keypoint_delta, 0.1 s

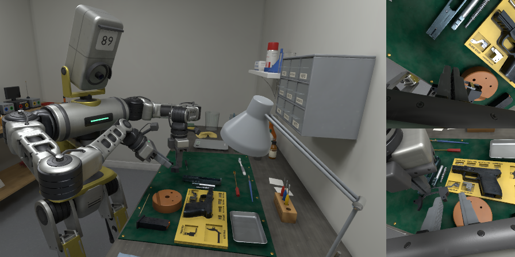R -87 362 812, 72 66 24, 31 1 -95, 30. L -45 404 895, 0 100 1, 33 1 -94, 3. Base. Camera 1401, 1 27 96, 100 -4 0

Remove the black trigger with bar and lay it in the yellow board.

R507509516501497502502496503 L500500500499499504502500495 B500500500
